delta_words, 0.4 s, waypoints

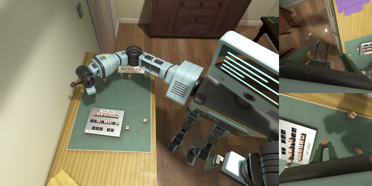R -290 840 523, -1 100 0, -40 0 91, 17. L 251 502 35, 0 100 0, -84 0 54, 110. Base. Camera 949, 0 84 54, 100 0 0

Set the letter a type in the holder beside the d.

R right 10 down 5 near 115 cw 25 tipright 1 close 17 L down 1 away 1 tipaway 0 B500500500
